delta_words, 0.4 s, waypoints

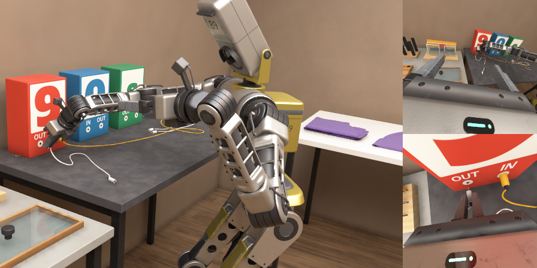R -493 525 1511, -57 77 30, 47 0 89, 11. L -106 227 981, -74 16 66, 67 2 74, 110. Base. Camera 580, 2 28 96, 100 -9 0

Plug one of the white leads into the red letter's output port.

R left 2 up 1 away 2 tipaway 0 close 11 L away 1 B500500500
